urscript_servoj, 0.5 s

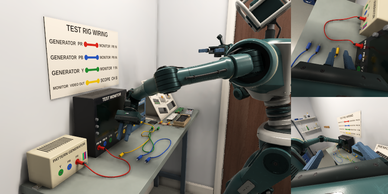R joints 35 29 16 125 -74 84 -15, 380 -169 466, 28 96 -7, 96 -28 0, 110. L joints 74 52 -95 77 59 -99 138, 468 472 78, -20 58 -79, 95 32 -1, 26. Torso joints 410. Base. Camera -154 1065 427, 63 -75 -19, -77 -64 1
servoj([0.6188, 0.5109, 0.2730, 2.1886, -1.2937, 1.4709, -0.2539]) # right
rq_move(0) # right
servoj([1.2902, 0.9010, -1.6645, 1.3379, 1.0220, -1.7192, 2.4068]) # left
rq_move(195) # left
set_torso([0.410])
set_base([0.000, 0.000, 0.0000])

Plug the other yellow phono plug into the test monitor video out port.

servoj([1.1905, 0.8514, -1.6899, 1.2388, 0.9594, -1.6244, 2.4104]) # left
set_base([0.000, 0.000, -0.0002])
